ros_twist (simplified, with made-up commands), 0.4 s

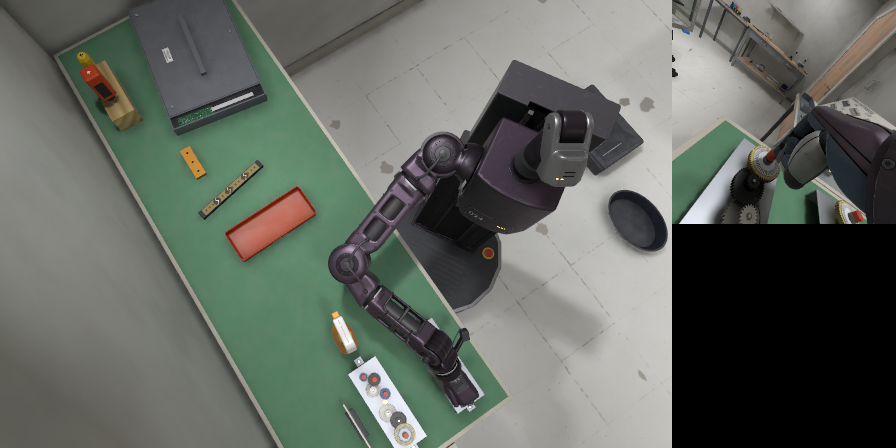R 484 142 949, 7 27 -96, 49 83 27, 0, tips 18 37 68, 14 40 105, 5 36 63, -8 34 56, -19 32 50. Base. Camera 545 -176 2234, -22 -12 -97, -45 89 0

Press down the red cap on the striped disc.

twist: {linear: {x: 0.000, y: 0.001, z: -0.034}, angular: {x: 0.00, y: 0.00, z: 0.00}}
gripper: {position: 0.000}
thumb: {thumb_x: 0.000, thumb_y: 0.000, thumb_z: 0.000}
index: {index_x: 0.000, index_y: 0.000, index_z: 0.000}
middle: {middle_x: 0.000, middle_y: 0.000, middle_z: 0.000}
ring: {ring_x: 0.000, ring_y: 0.000, ring_z: 0.000}
little: {little_x: 0.000, little_y: 0.000, little_z: 0.000}
cmd_vel: {linear: {x: 0.000, y: 0.000}, angular: {z: 0.000}}
